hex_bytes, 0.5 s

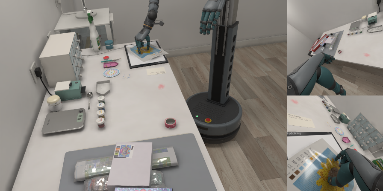R -59 696 1494, -1 100 -1, -74 -1 -67, 40, tips 13 9 124, 15 84 126, 7 44 74, -10 40 66, -21 39 60. L 250 410 1065, 0 100 0, 62 0 79, 96, tips 15 12 123, 21 -106 124, 4 -106 125, -13 -107 122, -28 -104 102. Camera 1459, -5 58 82, 100 9 0

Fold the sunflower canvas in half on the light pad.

8E97377F07F4804AFD95780A7F47FE8008008008008008008008008008008008007FD7FD802800800800000800800800800800800800800800800800800800800800
